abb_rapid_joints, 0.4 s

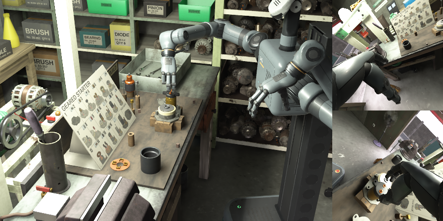R joints 55 78 -42 117 115 -66 -36, 512 -162 978, 1 2 -100, 13 99 2, 53, tips 17 12 124, 27 81 125, 6 82 125, -13 41 66. L joints -40 66 101 139 114 -107 23, 248 422 1176, 0 1 -100, -100 0 0, 96, tips 17 13 122, 29 -106 123, 6 -107 125, -18 -107 121. Torso joints 587. Base. Camera 677 1584 1848, -7 -87 -49, -100 8 -1
T_ROB_R: MoveAbsJ [54.6,78.4,-42.1,116.6,114.7,-66.1,-36.1], vmax, fine, tool0;
T_ROB_R: g_MoveTo 53.0;
T_ROB_R: Set_thumb [16.8,12.0,123.7];
T_ROB_R: Set_index [26.7,81.3,124.7];
T_ROB_R: Set_middle [5.6,81.5,125.0];
T_ROB_R: Set_ring [-13.1,40.5,66.3];
T_ROB_L: MoveAbsJ [-39.5,65.8,100.7,139.0,113.8,-106.9,23.2], vmax, fine, tool0;
T_ROB_L: g_MoveTo 96.0;
T_ROB_L: Set_thumb [16.9,12.7,122.0];
T_ROB_L: Set_index [29.1,-106.0,123.5];
T_ROB_L: Set_middle [5.6,-106.9,124.6];
T_ROB_L: Set_ring [-18.0,-107.0,121.0];
Set_torso [587.4];
Set_base [0.0,0.0,0.0];

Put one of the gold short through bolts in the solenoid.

T_ROB_R: MoveAbsJ [58.6,69.4,-43.5,101.7,113.8,-72.6,-43.6], vmax, fine, tool0;
T_ROB_R: g_MoveTo 25.4;
T_ROB_R: Set_thumb [16.8,25.6,123.8];
T_ROB_R: Set_index [25.4,66.3,124.8];
T_ROB_R: Set_middle [5.6,65.3,125.1];
T_ROB_R: Set_ring [-13.2,40.5,66.4];
T_ROB_L: MoveAbsJ [-39.6,64.4,99.8,140.3,113.2,-106.2,22.7], vmax, fine, tool0;
Set_torso [595.6];
